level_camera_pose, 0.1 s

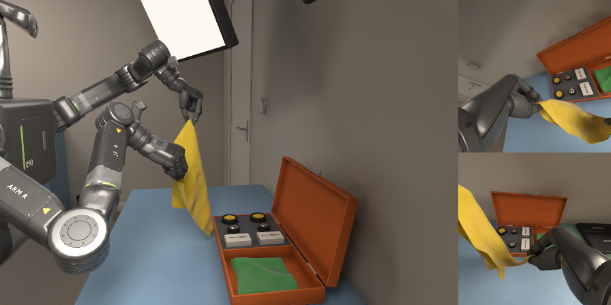R -142 222 825, 13 86 49, 98 -4 -20, 0, tips 14 38 126, 24 50 126, 7 49 126, -10 41 63, -21 40 57. L -120 91 971, -1 100 0, -87 -1 -50, 0, tips 15 -38 126, 25 -50 125, 6 -49 127, -10 -41 62, -21 -40 56. Base. Camera 1267, 0 19 98, 100 0 0
R464556456513586549598496480000t500500500i500500500m500500500r500500500l500500500 L470523493499600500413499450000t500500500i500500500m500500500r500500500l500500500 B500500500

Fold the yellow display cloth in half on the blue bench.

R471551449509593535599496484000t500507498i499496499m500496498 L473528492499600500414500448000t500492498i499504499m499505497r500501500
